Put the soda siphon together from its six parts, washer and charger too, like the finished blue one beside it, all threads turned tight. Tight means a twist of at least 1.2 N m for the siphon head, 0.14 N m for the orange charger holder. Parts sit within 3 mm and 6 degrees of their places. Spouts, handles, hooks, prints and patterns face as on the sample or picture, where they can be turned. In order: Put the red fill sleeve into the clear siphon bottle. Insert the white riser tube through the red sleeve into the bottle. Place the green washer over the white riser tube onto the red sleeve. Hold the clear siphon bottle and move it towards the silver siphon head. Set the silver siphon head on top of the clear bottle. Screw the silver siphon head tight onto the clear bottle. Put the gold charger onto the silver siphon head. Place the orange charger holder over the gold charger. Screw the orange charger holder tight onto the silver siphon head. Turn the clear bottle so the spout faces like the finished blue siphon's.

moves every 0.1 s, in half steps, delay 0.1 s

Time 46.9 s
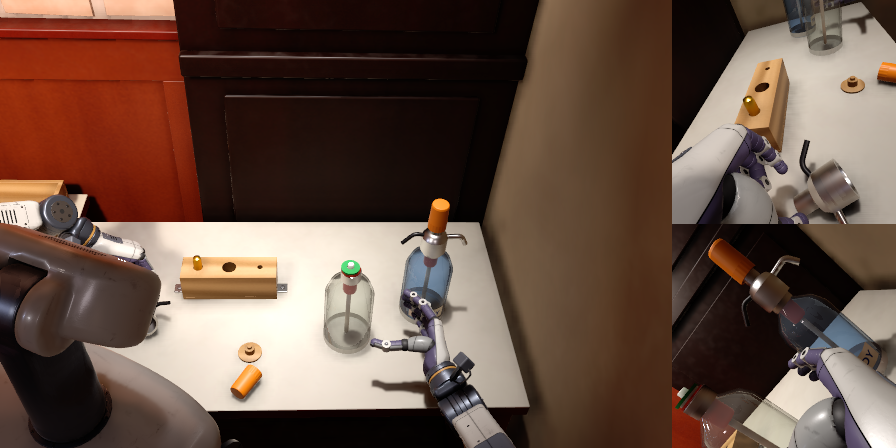C544 R536755447414500551551500586096t516479618i521614619m504615621r487616616l472613596e568713334 L408768472515594469410500457027t515483624i515424625m506457574r490460566l479461560e328687425

R433508540t500506502i500497501m500497500 L502550492
R435508539t500504502i500496502m500496502 L501540494500498500500
R443504534t500506502m500499500r500498501 L503534493
R455502526t500512503i500494502m500497501 L504528495t500495500i500504500
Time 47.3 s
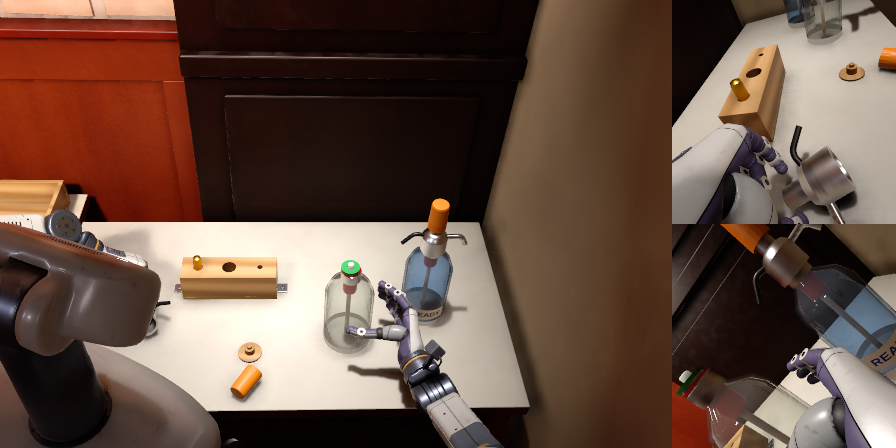C544 R523756455414500551551500586096t515484620i521611621m504612622r487612619l472609599e564718339 L408777470515594469410500456027t515482624i515424625m506457574r490460566l479461560e330690426

R462502522t500499500i500500501m500499501 L501518497
R467502519t499500500i500499500
R479500511t500492498i500504499m500502500 L500500500t500496500i500503500
Rt500496499i500501500m500501500 Li500503500
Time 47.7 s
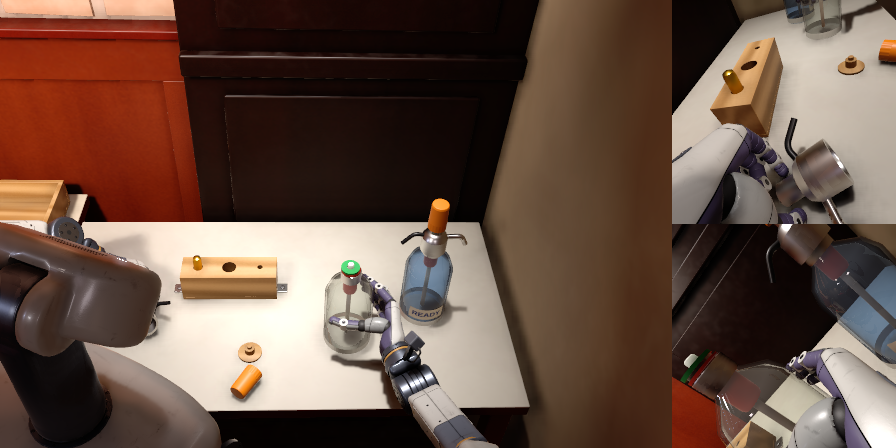C544 R516757459414500551551500586096t515487622i521609622m504610623r488611619l472609599e561722343 L408780470515594469410500456021t515478624i515428625m506457574r490460566l479461560e331692427

Ri500501500 Lt500496500
Rt500503502i500493503m500495503r500495502l500495504 Lt500496500i500503500
Rt500505502i500493503 Lt500496500
Rt500506502m500494502r500495502 Lt500496500i500503500
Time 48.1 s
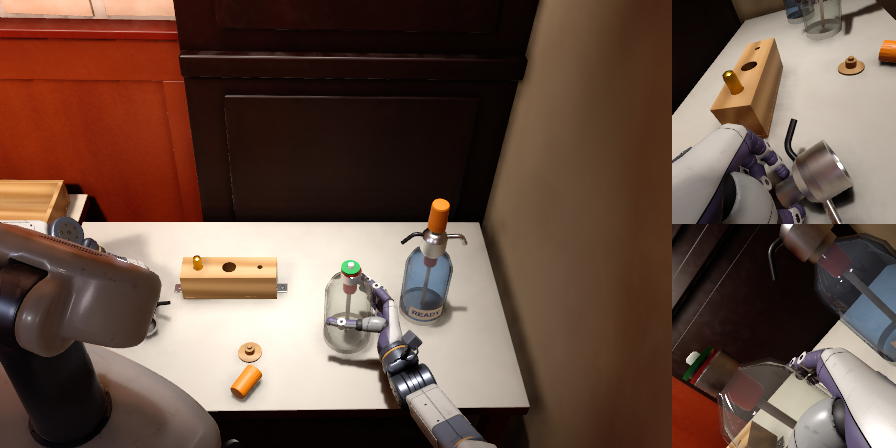C544 R516756459414500551551500586096t515486622i521606624m504608625r488608621l472605602e560722343 L409780470515594470410500456014t516473624i515431625m506457574r490460566l479461560e331692427

Rt500501500i500497501m500494500r500496501l500497502 Lt499496500i499503500
Rt500498500i500501500m500495500r500494500l500497502 Lt499496500
Rm500495500 Lt500501500i500503500
Rm500495500r500495500l500497502 Lt501498499
